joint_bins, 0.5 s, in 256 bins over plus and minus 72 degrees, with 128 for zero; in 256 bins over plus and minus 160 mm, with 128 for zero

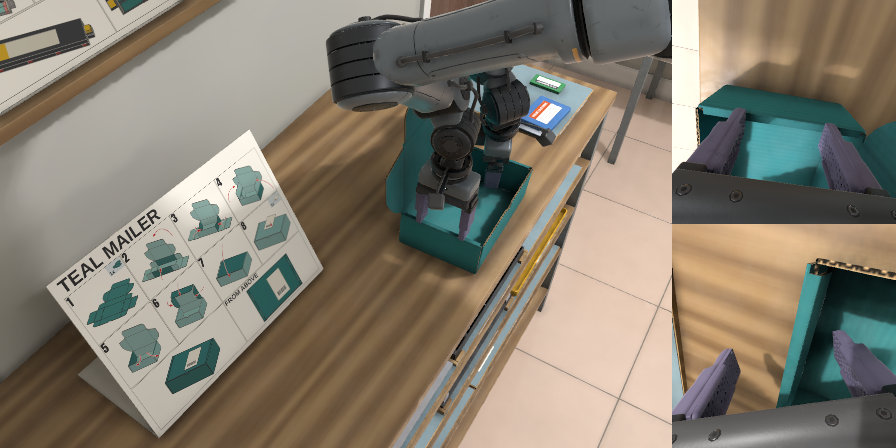R joints 31 23 -78 81 -75 -66 119, 319 -162 902, 10 -31 -95, -36 87 -32, 94. L joints 66 17 -123 95 -51 -25 77, 312 84 940, 0 0 -100, 100 2 0, 74. Torso joints 700. Base. Camera -25 941 1872, 38 -58 -72, -84 -55 -1

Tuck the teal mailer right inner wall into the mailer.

126 122 125 130 115 106 114 255 128 128 128 128 128 128 128 201 128 128 128 128
